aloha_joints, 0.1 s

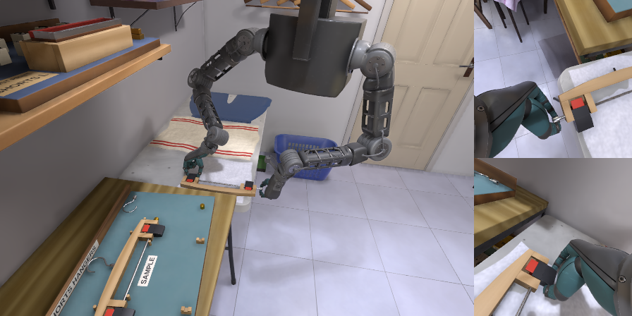R joints 1 54 -50 115 -2 -87 131, 357 -336 757, 15 4 -99, 36 -93 1, 19, tips 15 23 124, 15 70 125, 7 45 63, -10 42 56. L joints -4 19 -44 106 23 -74 81, 274 -27 751, -46 -62 -64, -67 -24 71, 5, tips 15 -32 124, 16 -58 125, 7 -45 62, -10 -43 56. Torso joints 416. Base. Camera 1095 288 1500, -73 -39 -56, -50 87 4
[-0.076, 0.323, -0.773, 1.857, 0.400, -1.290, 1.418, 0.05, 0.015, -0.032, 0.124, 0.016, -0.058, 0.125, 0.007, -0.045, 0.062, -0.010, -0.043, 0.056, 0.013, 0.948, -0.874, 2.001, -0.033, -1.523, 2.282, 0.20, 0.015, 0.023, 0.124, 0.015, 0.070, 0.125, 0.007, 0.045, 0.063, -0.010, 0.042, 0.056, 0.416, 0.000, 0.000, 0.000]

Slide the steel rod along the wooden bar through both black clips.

[-0.062, 0.300, -0.781, 1.839, 0.390, -1.296, 1.422, 0.00, 0.016, -0.043, 0.121, 0.018, -0.047, 0.121, 0.007, -0.045, 0.062, -0.010, -0.044, 0.056, 0.013, 0.948, -0.874, 2.002, -0.032, -1.522, 2.281, 0.04, 0.016, 0.034, 0.122, 0.016, 0.059, 0.123, 0.007, 0.045, 0.063, -0.010, 0.042, 0.056, 0.416, 0.000, 0.000, 0.000]
